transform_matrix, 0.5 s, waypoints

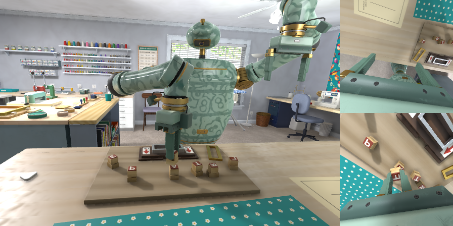R 560 -213 93, 1 -1 -100, -82 57 -1, 21. L 464 159 302, -1 0 -100, 0 -100 0, 110. Base. Camera 994 -276 301, -97 12 -22, 11 99 3
right matrix: -0.570 -0.821 0.008 0.560 -0.822 0.570 -0.007 -0.213 0.001 -0.010 -1.000 0.093; gripper: 0.021
left matrix: 1.000 0.001 -0.006 0.464 0.002 -1.000 0.003 0.159 -0.006 -0.003 -1.000 0.302; gripper: 0.110
base: 0.000 0.000 0.000

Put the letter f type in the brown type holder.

right matrix: -0.996 0.087 0.000 0.495 0.087 0.996 0.001 -0.226 0.000 0.001 -1.000 0.095; gripper: 0.000
left matrix: 1.000 0.002 -0.005 0.464 0.002 -1.000 0.004 0.159 -0.005 -0.004 -1.000 0.302
